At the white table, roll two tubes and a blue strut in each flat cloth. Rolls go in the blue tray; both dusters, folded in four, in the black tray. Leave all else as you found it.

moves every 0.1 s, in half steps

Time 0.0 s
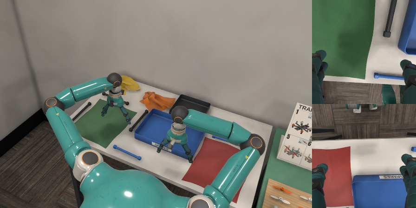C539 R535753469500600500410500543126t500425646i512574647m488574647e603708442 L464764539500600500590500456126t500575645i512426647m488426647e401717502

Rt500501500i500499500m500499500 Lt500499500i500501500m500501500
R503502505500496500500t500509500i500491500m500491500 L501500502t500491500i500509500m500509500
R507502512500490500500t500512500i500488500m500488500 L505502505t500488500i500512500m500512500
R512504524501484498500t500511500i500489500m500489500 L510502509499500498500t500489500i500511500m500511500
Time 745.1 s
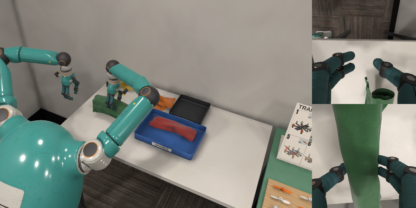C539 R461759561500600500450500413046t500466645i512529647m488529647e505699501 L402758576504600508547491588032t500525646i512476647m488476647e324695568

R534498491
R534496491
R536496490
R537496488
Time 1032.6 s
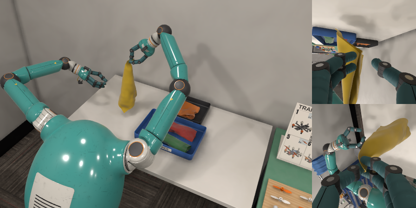C539 R483701581435575513564563456000t500496645i512502647m488500646e538693509 L442752599590543489512500599026t500522646i512479647m488479647e332725557

R502500507495512503500 L508498494499486498500
R503500505496512501500 L508498494499488498500
R503500503496510501500 L505498495501490498500
R503498503496508501500 L505498495501492498500
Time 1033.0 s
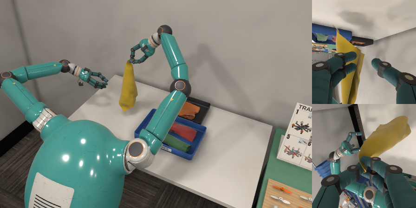C539 R483701582435574516559563450000t500496645i512502647m488500646e538693509 L443752598591541496504500600026t500522646i512479647m488479647e331721554

R501500502
L501500498500498500500
hold
hold
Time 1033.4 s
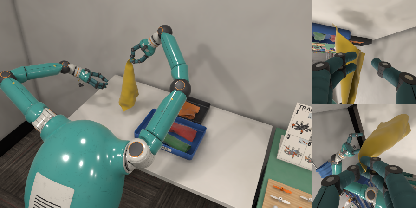C539 R484701582435574516558562447000t500496645i512502647m488500646e538693509 L444752598591541500500500600026t500522646i512479647m488479647e330720553

hold
hold
hold
hold
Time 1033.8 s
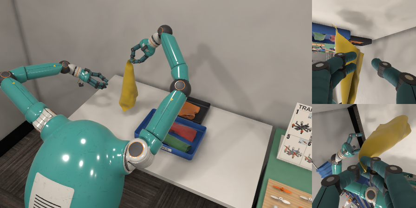C539 R484701582435574516558562447000t500496645i512502647m488500646e538693509 L444752598591541500501500600026t500522646i512479647m488479647e330720553

hold
hold
hold
hold
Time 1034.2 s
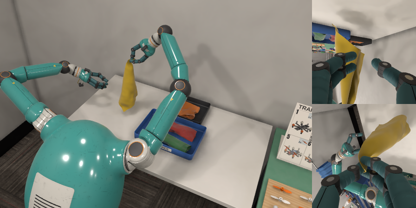C539 R484701582435574516558562447000t500496645i512502647m488500646e538693509 L444752598591541500501500600026t500522646i512479647m488479647e330720553

hold
hold
hold
hold
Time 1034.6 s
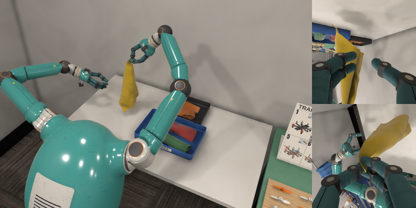C539 R484701582435574516558562447000t500496645i512502647m488500646e538693509 L444752598591541500501500600026t500522646i512479647m488479647e330720553

hold
hold
hold
hold
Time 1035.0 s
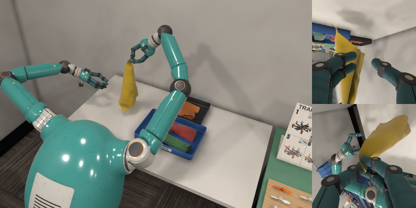C539 R484701582435574516558562447000t500496645i512502647m488500646e538693509 L444752598591541500501500600026t500522646i512479647m488479647e330720553

hold
hold
hold
hold
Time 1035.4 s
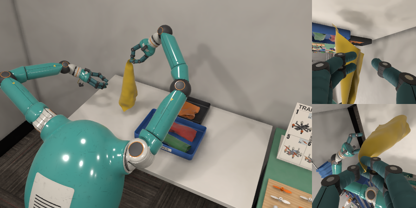C539 R484701582435574516558562447000t500496645i512502647m488500646e538693509 L444752598591541500501500600026t500522646i512479647m488479647e330720553

hold
hold
hold
hold
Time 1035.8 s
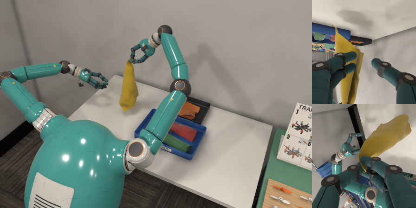C539 R484701582435574516558562447000t500496645i512502647m488500646e538693509 L444752598591541500501500600026t500522646i512479647m488479647e330720553

hold
hold
hold
hold
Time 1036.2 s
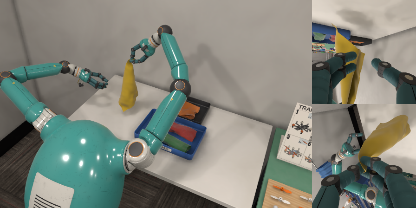C539 R484701582435574516558562447000t500496645i512502647m488500646e538693509 L444752598591541500501500600026t500522646i512479647m488479647e330720553

hold
hold
hold
hold
L507498506500504500500t500499500i500501500m500502500
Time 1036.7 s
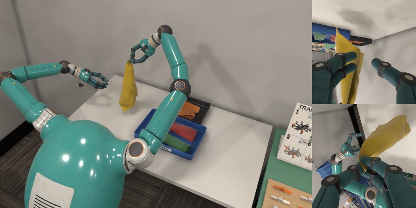C539 R484701582435574516558562447000t500496645i512502647m488500646e538693509 L444752598591541500501500600026t500522646i512479647m488479647e330720553

L514498510500510500500t500495499i500504499m500504499
L520498512499514498500t500499500i500501500m500501500
L522498510499516498500t500499500i500501500m500501500
L524498511500518500500t500501500
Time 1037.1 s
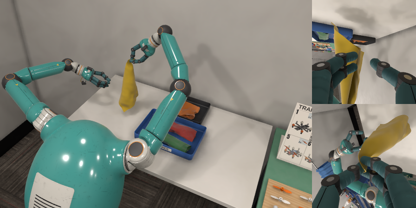C539 R484701582435574516558562447000t500496645i512502647m488500646e538693509 L447751600591540491510500600022t500520645i512481647m488481647e334728560

L528498512500518500500
L530498511500520500500
L531498509501522498500t500499500i500501500m500501500
L529498506501522498500e550524537
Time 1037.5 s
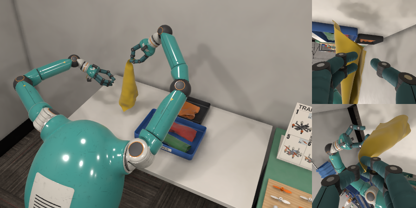C539 R484701582435574516558562447000t500496645i512502647m488500646e538693509 L454751601589540477525500597022t500520645i512481647m488481647e343737569

L530500504501520498500
L533500501500518500500
L532500499500514500500
L530500498500512500500
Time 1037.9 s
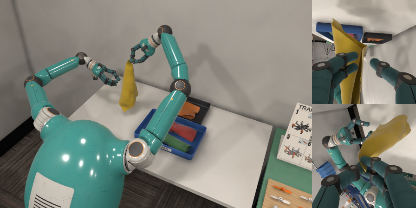C539 R484701582435574516558562447000t500496645i512502647m488500646e538692509 L460751601585539465538500592020t500519645i512482647m488482647e353741575

L528502498500512500500
L528500496500510500500
L527502493500510500500
L523502494500508500500
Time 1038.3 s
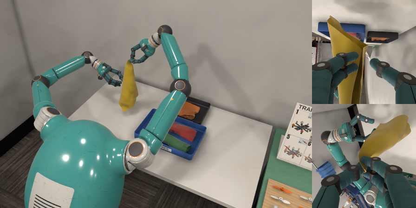C539 R484701582435574516558562447000t500496645i512502647m488500646e538692509 L466751600582539458546500589020t500519645i512482647m488482647e361743578

L518502497500506500500
L511500497
hold
hold
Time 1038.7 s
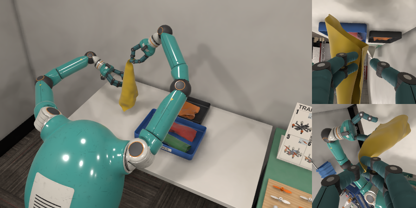C539 R484701582435574516558562447000t500496645i512502647m488500646e538692509 L469751599581539456548500588020t500519645i512482647m488482647e364743580

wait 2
L502500501
L504500499
L509500498
L511500499
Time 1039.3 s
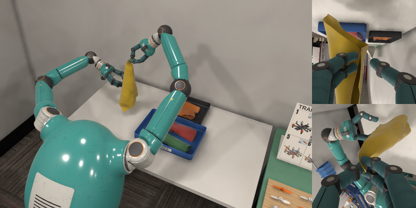C539 R484701582435574516558562447000t500496645i512502647m488500646e538692509 L470751599581539456548500588020t500519645i512482647m488482647e365743580

L511502499
L513502498
L513502498
L513500499
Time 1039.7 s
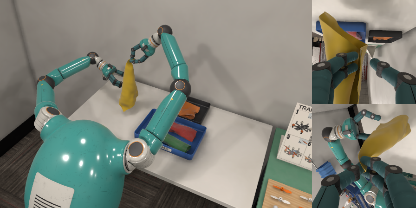C539 R484701582435574516558562447000t500496645i512502647m488500646e538692509 L472751599581539456548500588020t500519645i512482647m488482647e367744580

L511500499
L511502499
L509502498
L506502500
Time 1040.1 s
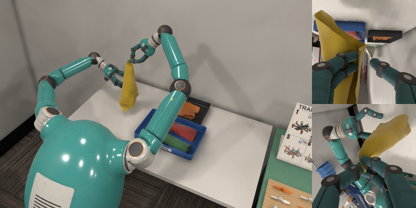C539 R484701582435574516558562447000t500496645i512502647m488500646e538692509 L475752598581539456548500588020t500519645i512482647m488482647e368744581

L504500501
L502500501500502500500
hold
hold
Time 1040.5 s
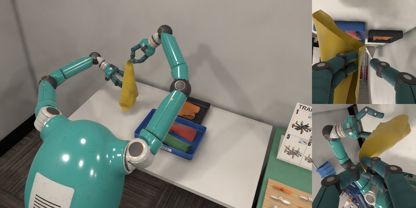C539 R484701582435574516558562447000t500496645i512502647m488500646e538692509 L475752598580539455549500587020t500519645i512482647m488482647e369744581

hold
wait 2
L501500498t500497500i500503500m500504500
L499500496t500495500i500505500m500505500
L499502496i500505500m500505500
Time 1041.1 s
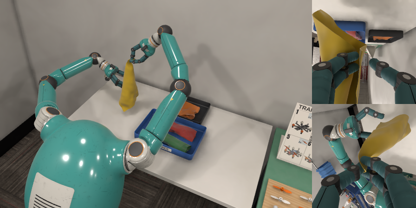C539 R484701582435574516558562447000t500496645i512502647m488500646e538692509 L475752598580539455549500587017t500518645i512483647m488483647e369744581

L499502496t500495500i500505500m500505500
L499502496t500495500i500505500m500505500
L499500496i500505500m500505500
L501500496t500495500i500505500m500506500
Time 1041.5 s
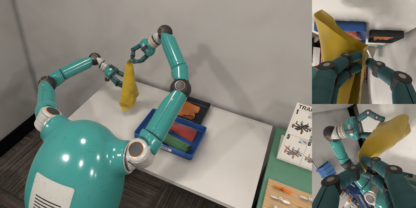C539 R484701582435574516558562447000t500496645i512502647m488500646e538692509 L475752597580539455549500587004t500511645i512490647m488490647e368744581

L501500496t500495500i500505500m500506500
Li500505500m500506500
Lt500495500i500506500m500506500
Lt500498499i500507499m500507499
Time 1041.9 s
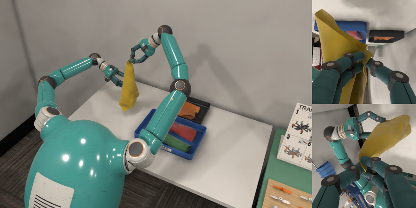C539 R484701582435574516558562447000t500496645i512502647m488500646e538692509 L475752597580539455549500587000t500509646i512493648m488493648e368744581

Lt500493497i500506497m500507497
Lt500482491i500514493m500515492
Lt500473485i500520489m500521488
Lt500470482i500521488m500523487
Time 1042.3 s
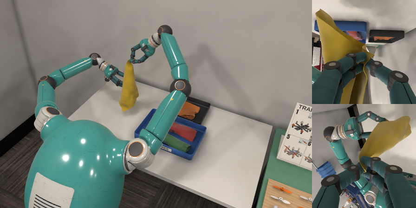C539 R484701582435574516558562447000t500496645i512502647m488500646e538692509 L475752597580539455549500587000t500508646i512497646m488495648e368744581

Lt500471483i500520489
hold
hold
hold
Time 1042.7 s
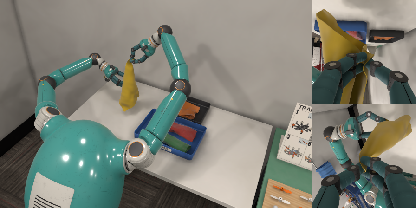C539 R484701582435574516558562447000t500496645i512502647m488500646e538692509 L475752597580539455549500587000t500508646i512497646m488495648e368744581

hold
hold
hold
hold
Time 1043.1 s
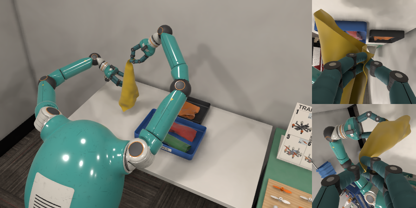C539 R484701582435574516558562447000t500496645i512502647m488500646e538692509 L475752597580539455549500587000t500508646i512497646m488495648e368744581

hold
hold
hold
hold
hold
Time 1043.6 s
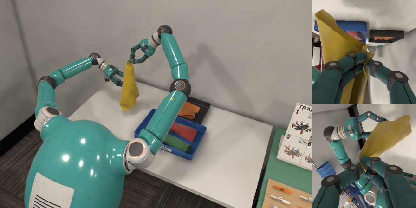C539 R484701582435574516558562447000t500496645i512502647m488500646e538692509 L475752597580539455549500587000t500508646i512497646m488495648e368744581

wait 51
L498500499
R500500500502498499500 L496500499
R499500498502496499500 L494498498501498502500
R499498498503494497500 L492494500503498505500
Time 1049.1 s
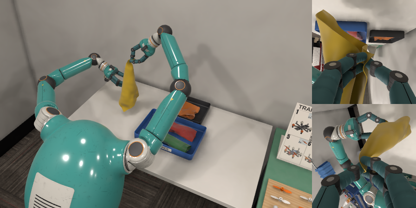C539 R484701582436575517559562448000t500496645i512502647m488500646e538692509 L475752596580539455549500587000t500508646i512497646m488495648e367744581

R499498496505492495500 L487492501505498505500
R497498495508492494500 L484492499505498505500
R498500493509490492500 L482490499507498506500
R498500493509488492500 L480488498506498508500
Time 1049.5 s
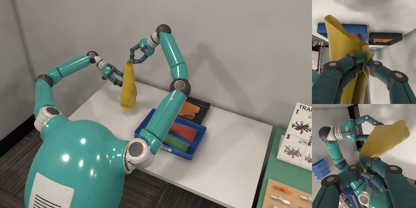C539 R483701581438577516565562456000t500496645i512502647m488500646e538692508 L471750597579545458547498588000t500508646i512497646m488495648e364741580

R498500493509486490500 L478486498508498509500
R498500493512484489500 L478484498507498510500
R496500491512482489500 L475482499509496511500
R499502489512482489500 L474482497509496511500
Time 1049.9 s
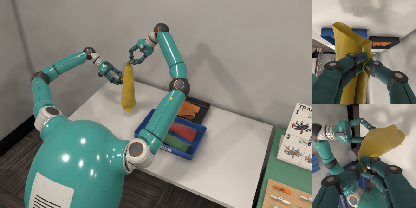C539 R483701580442580516573560467000t500496645i512501647m488500646e537691508 L467748596577552462546497589000t500508646i512498646m488495648e361736578

R497502489514480487500 L474480497509496511500
R496502491516480488500 L474478495511498513500
R497502489515478485500 L473476494511498513500
R497502489515478485500 L473478492511496513500
